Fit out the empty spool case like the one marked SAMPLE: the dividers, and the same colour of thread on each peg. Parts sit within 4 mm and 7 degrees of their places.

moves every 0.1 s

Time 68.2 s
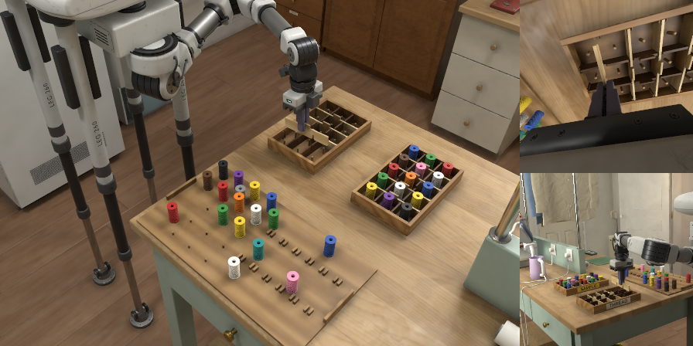C544 R535726530506600494568500574003e485666611

hold
hold
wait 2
R499502501
R499505502
R499508502
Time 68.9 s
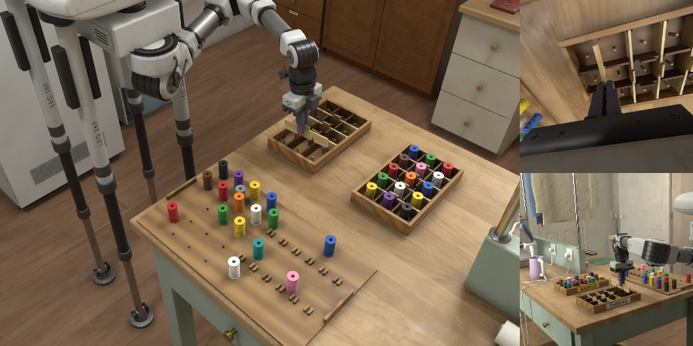C544 R534727530506600494568500573003e485667612

R499509501
R498509501
R498507502
R498507503
R499507502501500501500
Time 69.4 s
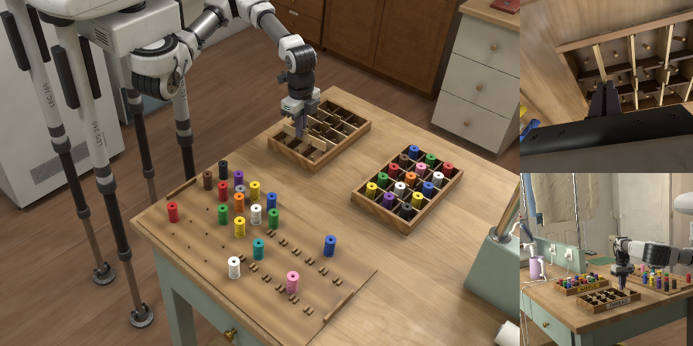C544 R534732531507600494568500573003e485669613

R500509500503500502500
R501510499504500504500
R501511499503500504500
R501511500502500503500
R500509500502500501500
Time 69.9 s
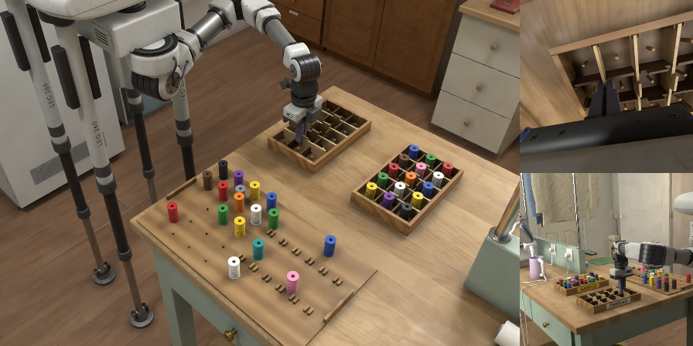C544 R534737531501600499568500573003e489670610

R500506500
R500503500
hold
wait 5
R500500500500500500513
hold
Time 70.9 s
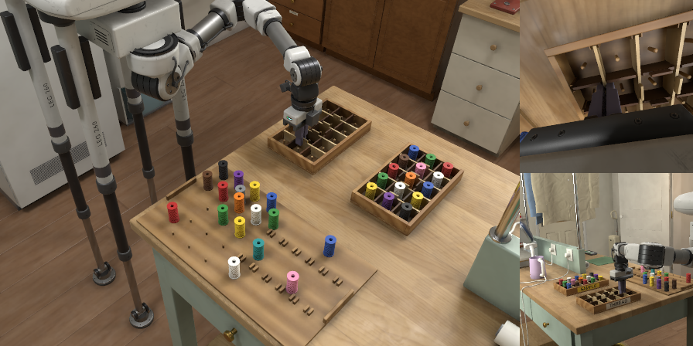C544 R534739531501600500568500573003e490670609

hold
hold
hold
hold
R500499500500500500506
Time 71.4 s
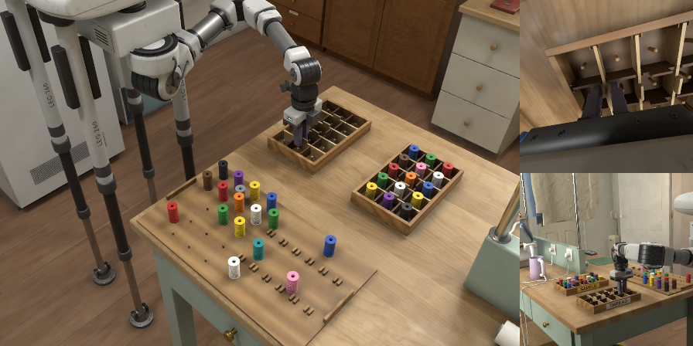C544 R534739531501600500568500573016e490670609

R500492500
R500482499500500500513
R499470498500501500500
R497461496500503501503
R491466491500508501500
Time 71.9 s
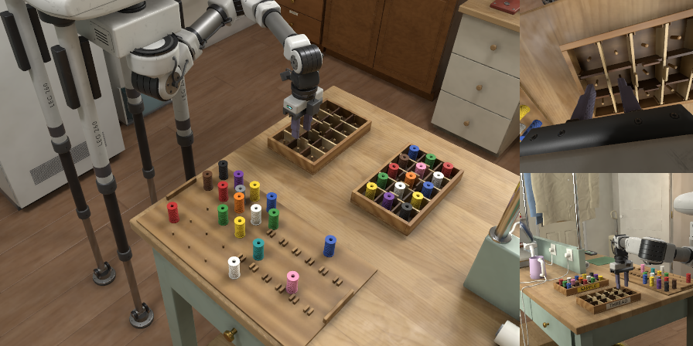C544 R533727530501600500569500572038e488665609

R485479485500514500500
R481491481500518500500
R480497480500519500500
R480500481500519500500
R481500481500518501500
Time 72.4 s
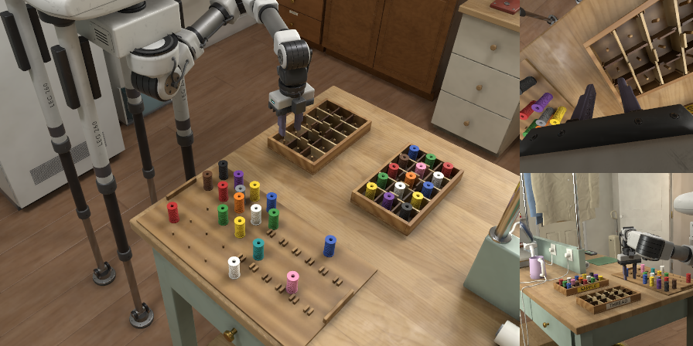C544 R524721521501600500588499548038e491663605

R481500480500518501500
R480501480500518500500
R480501481500518500500
R480500481500518501500
R480500480500519501500
